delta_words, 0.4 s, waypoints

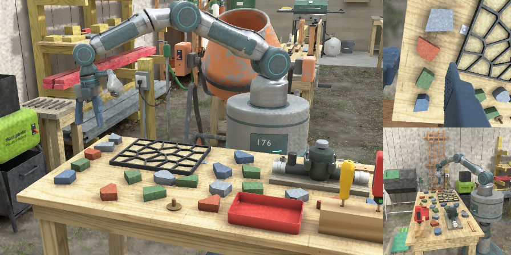R -337 486 1469, 14 99 -4, 94 -14 -30, 71. Base. Camera 625, 0 33 95, 100 1 0

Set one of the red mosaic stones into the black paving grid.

R left 1 down 78 away 2 B500500500
